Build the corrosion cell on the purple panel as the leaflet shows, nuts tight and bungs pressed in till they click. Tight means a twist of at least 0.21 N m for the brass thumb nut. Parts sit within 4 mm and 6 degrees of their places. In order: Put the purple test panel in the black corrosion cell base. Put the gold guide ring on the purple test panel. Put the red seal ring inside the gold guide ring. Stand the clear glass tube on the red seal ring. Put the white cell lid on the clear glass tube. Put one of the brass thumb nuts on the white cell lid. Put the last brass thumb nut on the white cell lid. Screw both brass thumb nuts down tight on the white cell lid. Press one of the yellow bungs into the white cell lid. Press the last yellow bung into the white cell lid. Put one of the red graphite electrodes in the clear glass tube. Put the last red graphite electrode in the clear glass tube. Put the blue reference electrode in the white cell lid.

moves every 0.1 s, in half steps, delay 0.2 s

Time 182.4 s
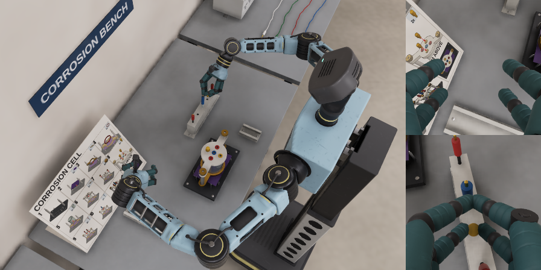C561 R509839490455571445423500563000t519495629i519504630m481512631r481488631e610794516 L451818387508574566599500488059t519538631i519462631m481462631r481537631e510771308

R521418366 L503498499
R523440351498502499500e478488499
R525460343497502501500e464492494
R526476341497502501500
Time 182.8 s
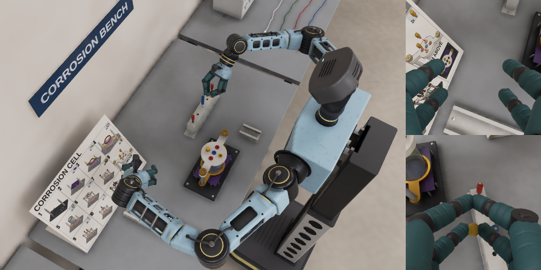C561 R511821473454571447423499564000t519495629i519504630m481512631r481488631e611789518 L451818387508574566599500488059t519538631i519462631m481462631r481537631e510771308

R527490339
R527502339497502501500
R526512341
R526522350
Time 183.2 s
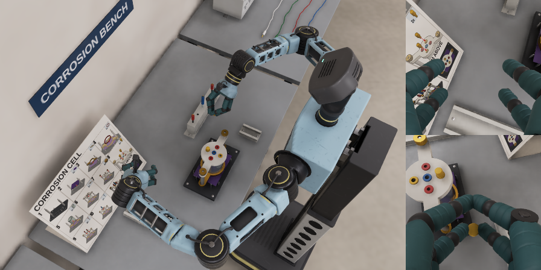C561 R515816446454571447424500565000t519495629i519504630m481512631r481488631e604788517 L451817387508574566599500488059t519538631i519462631m481462631r481537631e510771308

R525528363500502500500
R518534396
R514532428
R509524464
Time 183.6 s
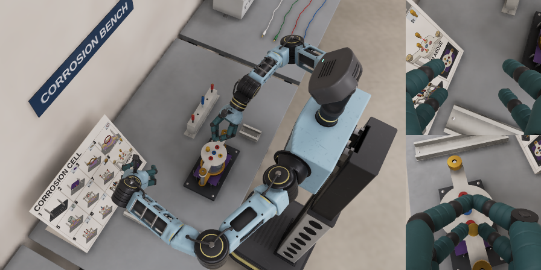C561 R518819420453571447425500566000t519495629i519504630m481512631r481488631e591794508 L450818387508574566599500488059t519538631i519462631m481462631r481537631e510771308

hold
R504504497
hold
hold
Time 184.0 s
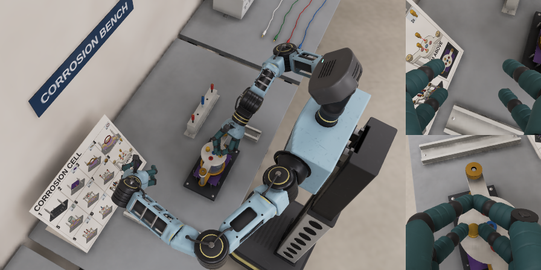C561 R520823411453571448426500567000t519495629i519504630m481512631r481488631e587798503 L451817387508574566599500488059t519538631i519462631m481462631r481537631e510771308

hold
R504504500
R504508502
R504510502
R502510501
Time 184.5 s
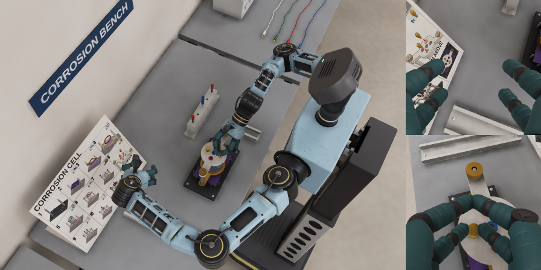C561 R520824411453571448426500567000t519495629i519504630m481512631r481488631e587798503 L451818387508574566599500488059t519538631i519462631m481462631r481537631e510771308

R502512501
R503512499
R504512500
R504510500
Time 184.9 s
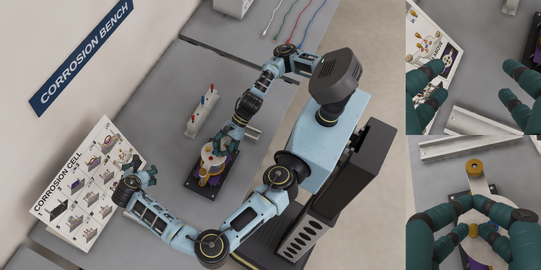C561 R520826411453571448425500567000t519495629i519504630m481512631r481488631e587799503 L451817387508574566599500488059t519538631i519462631m481462631r481537631e510771308

R504512502
R502514501
R503514499
R503514499m500463474
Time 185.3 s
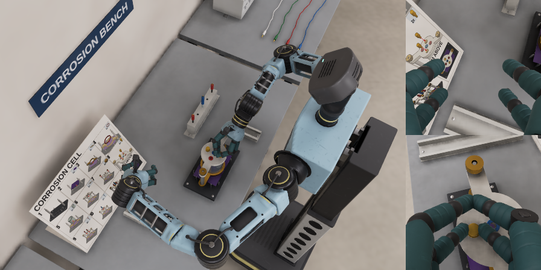C561 R520827411453571448425500567000t519495629i519504630m481512631r481488631e588800503 L451817387508574566599500488059t519538631i519462631m481462631r481537631e510771308

R502512501
hold
hold
R503502499t499521487r500538474e499496502
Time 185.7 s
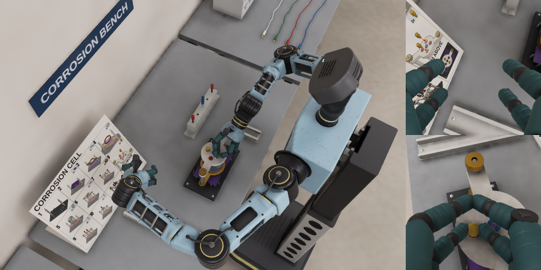C561 R520829411453571448425500567000t519495629i519504630m481512631r481488631e588800503 L451818387508574566599500488059t519538631i519462631m481462631r481537631e510771308

R503500499t499514492i500476483m500471483r500529482e499496502
Rt500499499i500496496m500490495r500510495e499496502
Rt500488502i500512501m500505500r500495500
Rt500488502i500514501m500507500r500493500
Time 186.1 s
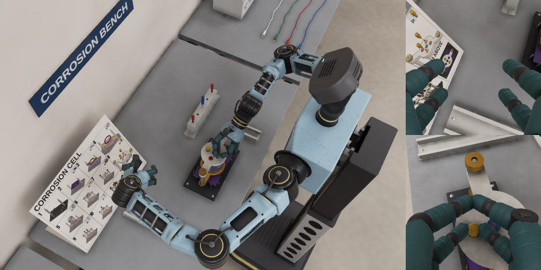C561 R520829411453571448425500567000t518494629i519504630m481512631r481488631e588800503 L451817387508574566599500488059t519538631i519462631m481462631r481537631e510771308

Rt500490502m500507500r500493500
R504498502i500507501
Rr500499500
R504486502m500502501
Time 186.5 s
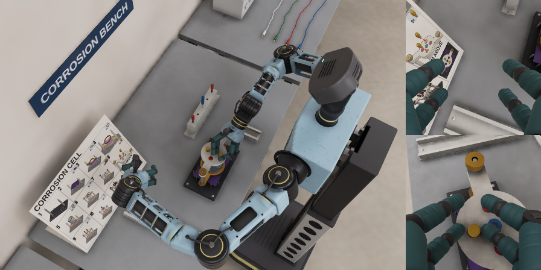C561 R520829411453571448425500567018t519482631i519517631m481517630r481482631e588800503 L451818387508574566599500488059t519538631i519462631m481462631r481537631e510771308

R502468501m500502501
R499456506497504501500m500501501
R495456518496512503500m500499500
R484466541494526506500
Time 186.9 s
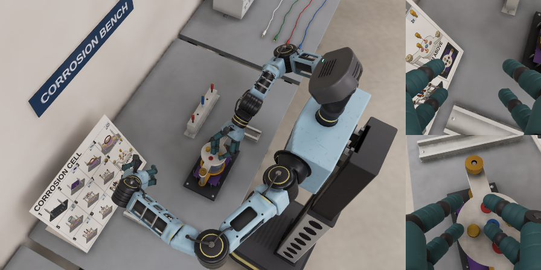C561 R520826411453571448426500567020t519482631i519518631m481520631r481481631e588799503 L451817387508574566599500488059t519538631i519462631m481462631r481537631e510771308

R472478567492540510500
R461490588491554513500
R455500603490562515500e550524516
R451508610490568518500e546528507
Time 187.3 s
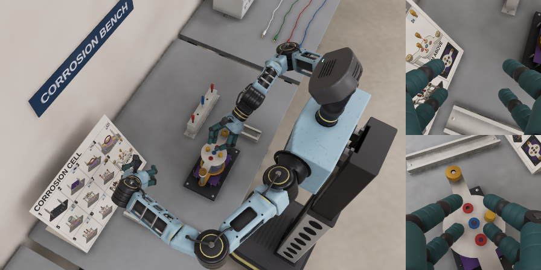C561 R516821419442568454438500578020t519482631i519518631m481519631r481481631e590798505 L451817387508574566599500488059t519538631i519462631m481462631r481537631e510771308

R447514612493570517500e537532500
R446518614496572516500e523534487
R444524615498572512500e510534478
R446528610500570509500e495532472
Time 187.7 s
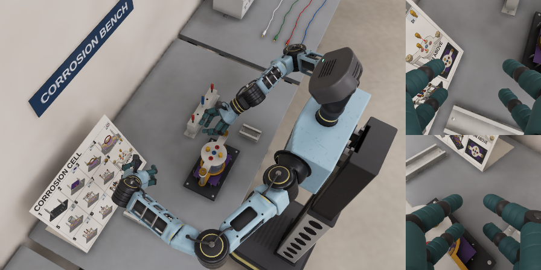C561 R508821435425560473467501594020t519481631i519518631m481519631r481481631e598802507 L451817387508574566599500488059t519538631i519462631m481462631r481537631e510771308

R450534603502566505500e485528469
R460536585501556503500
R471534562502540501500
R484528537502526501500
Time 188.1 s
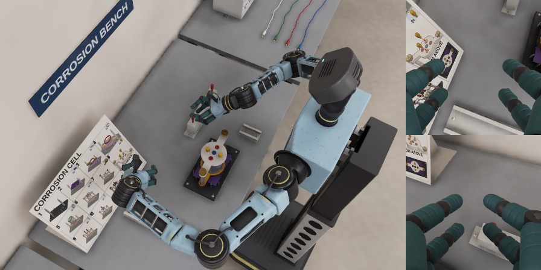C561 R497827457418556508511501599020t519481631i519518631m481519631r481481631e599808504 L451818387508574566599500488059t519538631i519462631m481462631r481537631e510771308

R495518518
R502508505
hold
hold
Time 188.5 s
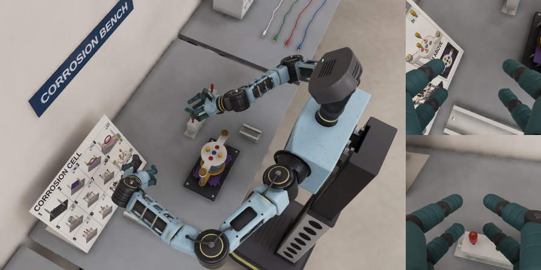C561 R493831463420556520525501597020t519481631i519518631m481519631r481481631e597810500 L450818387508574566599500488059t519538631i519462631m481462631r481537631e510771308

hold
R503516499
R501532498501498498500
R501544498
R501544498t500505500i500495500m500495500r500505500e513526480
